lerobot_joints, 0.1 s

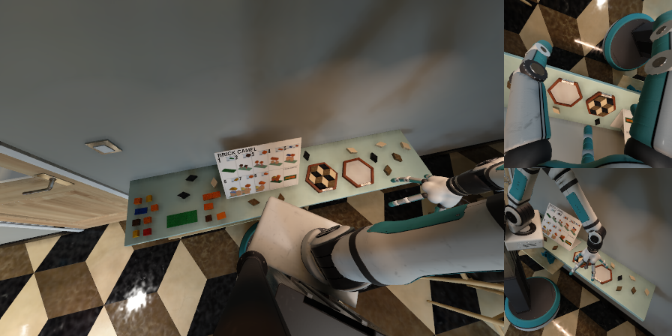R joints 42 16 119 0 44 -132, 393 -301 295, 0 0 -100, 0 100 0, 158, tips 0 -90 147, 112 -36 129, 53 73 147, -53 73 147, -112 -36 129. Torso joints 864. Base. Camera -3 209 937, 38 17 -91, 40 -92 0
{"j1.pos": 42.1, "j2.pos": 16.5, "j3.pos": 119.1, "j4.pos": -0.1, "j5.pos": 44.5, "j6.pos": -132.1, "grip.pos": 100, "thumb_x.pos": 0.0, "thumb_y.pos": -89.9, "thumb_z.pos": 146.6, "index_x.pos": 112.4, "index_y.pos": -36.4, "index_z.pos": 128.9, "middle_x.pos": 52.8, "middle_y.pos": 72.8, "middle_z.pos": 146.7, "ring_x.pos": -52.8, "ring_y.pos": 72.8, "ring_z.pos": 146.7, "little_x.pos": -112.4, "little_y.pos": -36.4, "little_z.pos": 128.9, "t1.pos": 863.6, "forward.pos": 0.0, "left.pos": 0.0, "turn_left.pos": 0.0}

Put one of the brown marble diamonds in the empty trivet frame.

{"j1.pos": 41.8, "j2.pos": 16.1, "j3.pos": 119.4, "j4.pos": 0.0, "j5.pos": 44.5, "j6.pos": -131.8, "grip.pos": 100, "thumb_x.pos": 0.0, "thumb_y.pos": -89.8, "thumb_z.pos": 146.7, "index_x.pos": 112.1, "index_y.pos": -36.4, "index_z.pos": 129.6, "middle_x.pos": 52.8, "middle_y.pos": 72.7, "middle_z.pos": 146.7, "ring_x.pos": -52.8, "ring_y.pos": 72.7, "ring_z.pos": 146.7, "little_x.pos": -112.1, "little_y.pos": -36.4, "little_z.pos": 129.6, "t1.pos": 863.6, "forward.pos": 0.1, "left.pos": 0.1, "turn_left.pos": 0.0}
